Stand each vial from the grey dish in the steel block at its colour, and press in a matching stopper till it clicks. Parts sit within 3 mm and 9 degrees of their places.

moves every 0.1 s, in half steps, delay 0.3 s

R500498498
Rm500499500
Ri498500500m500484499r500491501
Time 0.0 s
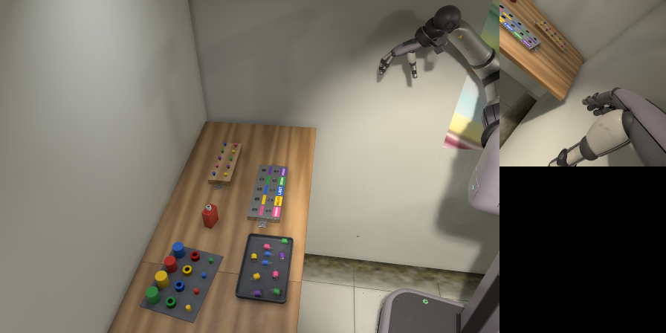C541 R607650531500600500407500536081t513490603i518589604m503590605r489590602e684656526

Ri496500500m500463488r500464495
Ri496500500m501452468r502446473
Ri497500500m502462463r502455456
Rm502482471r502477459
hold
Rm500498494r500500493
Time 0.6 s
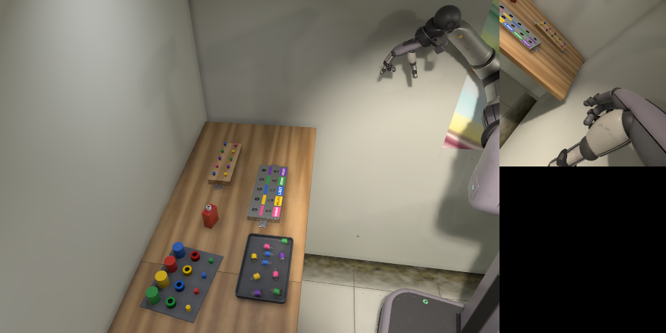C541 R607650531500600500407500536063t513490603i514589604m504541579r491538580e684656526

Rm500500496r500500497
B501503501
B503510503
B506520506
B509530509
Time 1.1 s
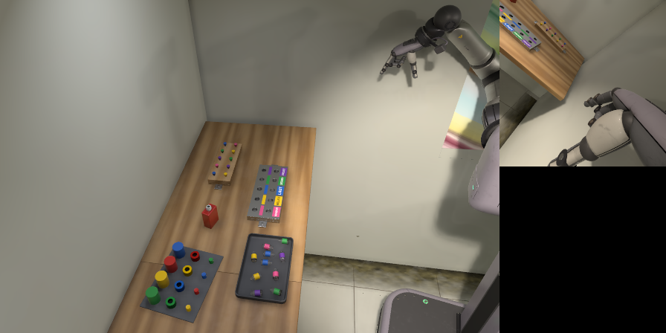C541 R607650530500600500407500536061t513489603i513589604m505537563r491534556e683656525

B512540512
B515549514
B517556516
B518561518
B518565520
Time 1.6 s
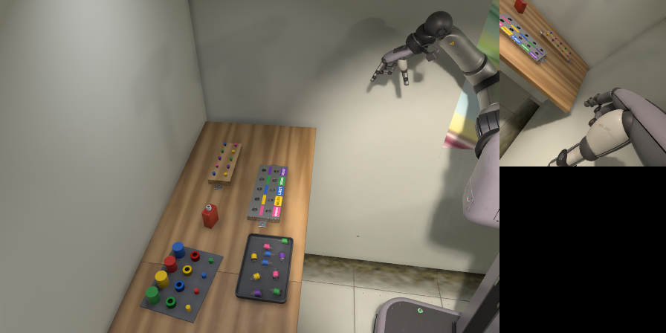C541 R593650515500600500405500533061t513489603i513589604m505537563r491533556e669656512

B519568521
B520568521
B520567520
B519565519
R500500500 B518562518
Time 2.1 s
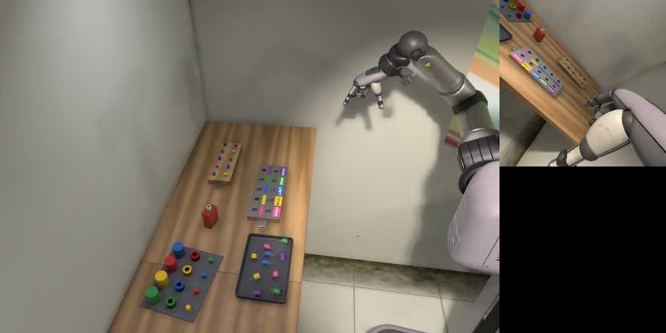C541 R565650481500600500403500526061t513489603i513589604m505537563r491533556e642656485

B516556517
B514549515
B512540512
B510531509
B507521507
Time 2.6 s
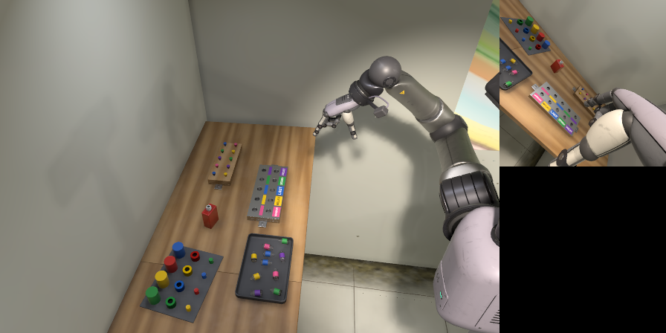C541 R542650449500600500402500520061t513489603i513589604m505537563r491533556e619656458

B503511504
hold
hold
hold
hold
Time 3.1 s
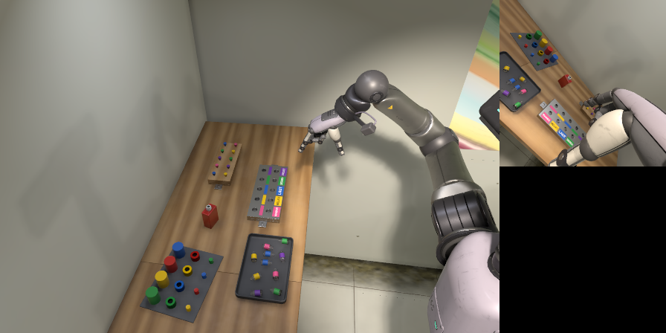C541 R535650438500600500402500518061t513489603i513589604m505537563r491533556e611656449

hold
hold
hold
hold
R498498498
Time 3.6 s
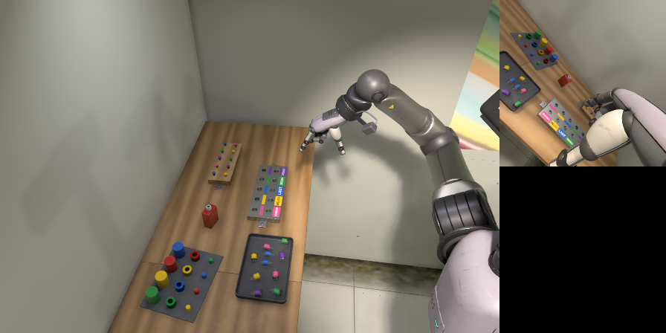C541 R535650439500600500402500518061t513489603i513589604m505537563r491533556e611656449

R491498497501502504500
R482496501501506508500
R468494504505512515500
R454492506506516521500
R442488506508518531500
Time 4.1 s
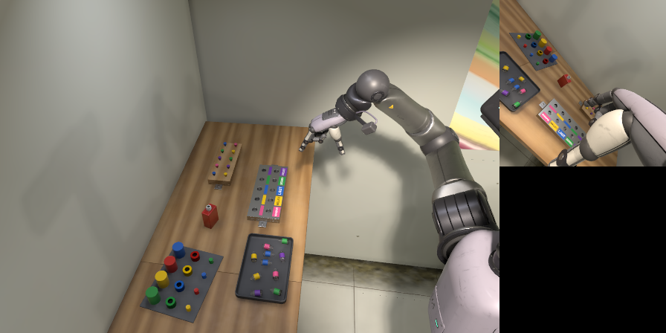C541 R534650439498600500402498519061t513489603i513589604m505537563r491533556e611656449

R430482504509520539500
R419474502510518547500
R412466495512516555500
R408456484513508561500
R407450470512500567500
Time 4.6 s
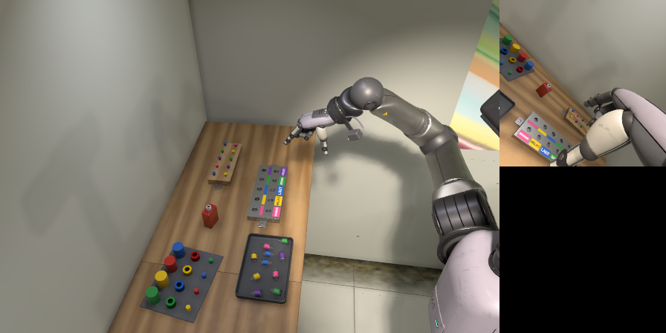C541 R522647441478597507407477530061t513489603i513589604m505537563r491533556e610655449

R413440455509490574500
R423430447496484580500e500492502
R442418447481476585500
R464412447466468583500
R486414444459454578500
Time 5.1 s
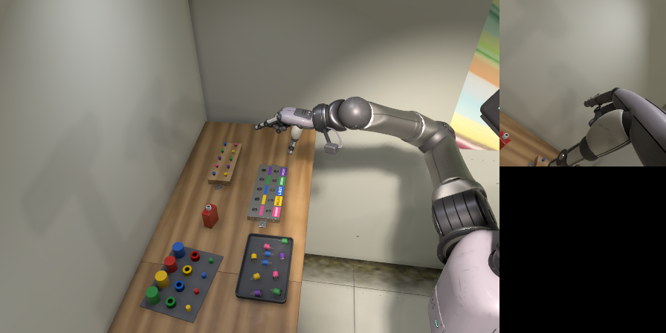C541 R502636436436576512429436528061t513489603i513589604m505537563r491533556e608653450

R507428434459440566500e522514496
R522448421462428551500e526512495
R536476408471418534500e524508496
R542500395491414516500e512500498
R536528392516418499500e498492500
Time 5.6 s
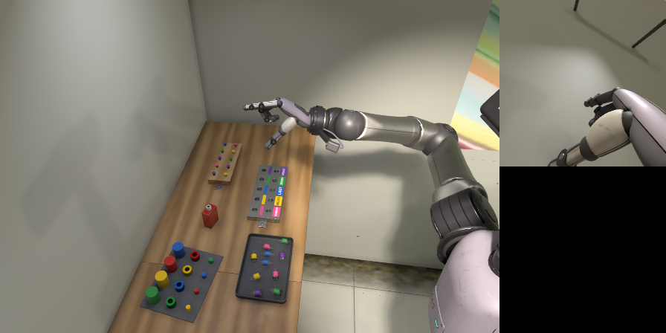C541 R497620425409536478458415531061t513489603i513589604m505537563r491533556e611654449

R525550398538430487500e480484504
R513576412553442476500e469478508
R506596432561452467500
R502614455563464456500
R500620480564476450500
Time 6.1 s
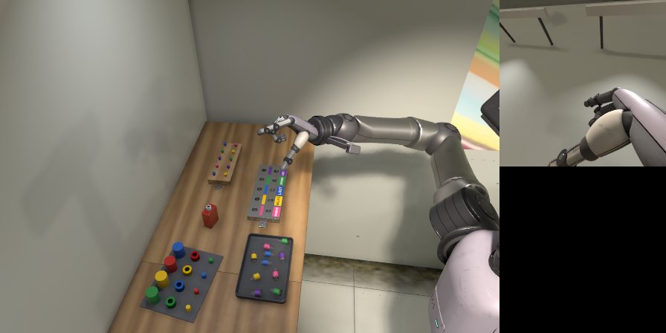C541 R505624402435537433451413499061t513489603i513589604m505537563r491533556e611653449

R498624502564488446500
R496618525562498446500
R497608541560508447500
R495594554556516451500
R496580560551522456500
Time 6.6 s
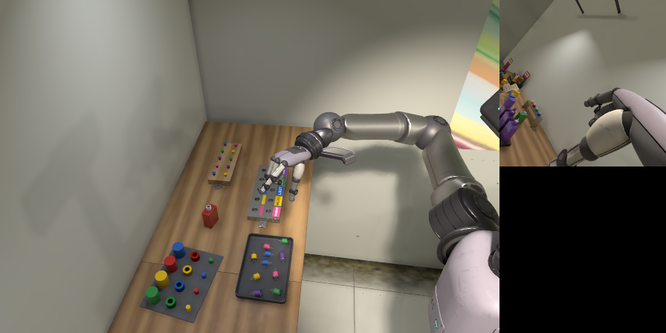C541 R506649398467580450430443456061t513489603i513589604m505537563r491533556e604648450

R495566564546526461500
R497552562541528468500
R496538556536526475500
R498528547529524481500
R498518537522518486500
